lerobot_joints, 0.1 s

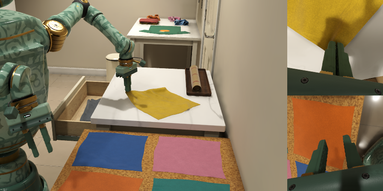R joints 91 41 -83 129 102 -114 -12, 447 -137 971, 37 1 -93, -65 -71 -27, 28. L joints 67 121 -91 122 104 -64 20, 217 558 883, 6 4 -100, 1 -100 -4, 2. Torso joints 296. Base. Camera 1109 -621 1461, -52 76 -38, 82 57 2
{"right_j1.pos": 90.7, "right_j2.pos": 40.9, "right_j3.pos": -83.3, "right_j4.pos": 129.2, "right_j5.pos": 101.7, "right_j6.pos": -114.4, "right_j7.pos": -11.6, "right_grip.pos": 26, "left_j1.pos": 67.4, "left_j2.pos": 120.9, "left_j3.pos": -90.9, "left_j4.pos": 121.6, "left_j5.pos": 103.7, "left_j6.pos": -63.6, "left_j7.pos": 20.0, "left_grip.pos": 2, "t1.pos": 296.4, "forward.pos": 0.0, "left.pos": 0.0, "turn_left.pos": 0.0}

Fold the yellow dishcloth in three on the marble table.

{"right_j1.pos": 90.7, "right_j2.pos": 40.9, "right_j3.pos": -83.3, "right_j4.pos": 129.2, "right_j5.pos": 101.7, "right_j6.pos": -114.4, "right_j7.pos": -11.6, "right_grip.pos": 26, "left_j1.pos": 68.0, "left_j2.pos": 123.3, "left_j3.pos": -92.7, "left_j4.pos": 120.5, "left_j5.pos": 104.7, "left_j6.pos": -62.6, "left_j7.pos": 11.8, "left_grip.pos": 4, "t1.pos": 296.4, "forward.pos": 0.2, "left.pos": -0.2, "turn_left.pos": 0.0}
